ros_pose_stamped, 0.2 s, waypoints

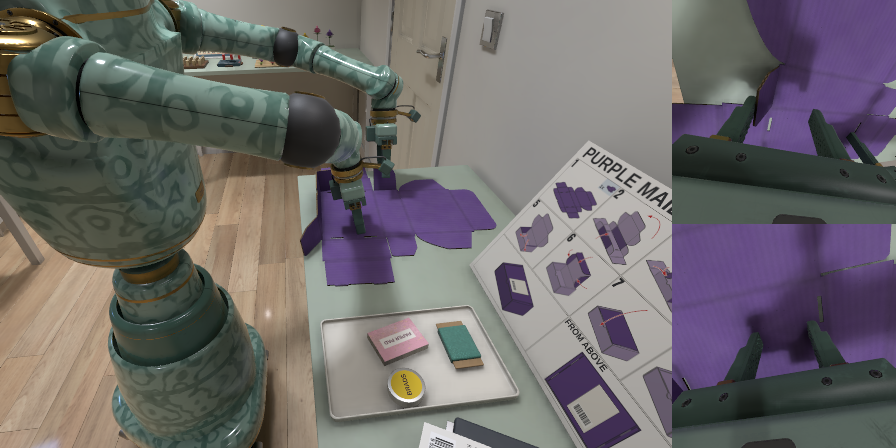R 488 19 16, 20 0 -98, -1 -100 0, 56. L 576 176 64, 1 -24 -97, -4 -97 24, 65. Base. Camera 374 -680 505, 7 81 -58, 100 -9 -1
right_pose: {position: {x: 0.4877, y: 0.0187, z: 0.0163}, orientation: {x: 0.995, y: -0.004, z: 0.098, w: 0.000}}
right_gripper: {position: 0.0563}
left_pose: {position: {x: 0.5759, y: 0.1760, z: 0.0642}, orientation: {x: 0.992, y: -0.021, z: 0.006, w: 0.123}}
left_gripper: {position: 0.0655}
base: {forward: 0.0000, left: 0.0000, turn_left: 0.000}

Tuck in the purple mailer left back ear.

right_pose: {position: {x: 0.4874, y: 0.0167, z: 0.0044}, orientation: {x: 0.995, y: -0.002, z: 0.095, w: -0.002}}
right_gripper: {position: 0.0564}
left_pose: {position: {x: 0.5752, y: 0.1538, z: 0.0655}, orientation: {x: 0.997, y: -0.017, z: 0.049, w: 0.055}}
left_gripper: {position: 0.0604}
base: {forward: 0.0001, left: -0.0001, turn_left: -0.001}
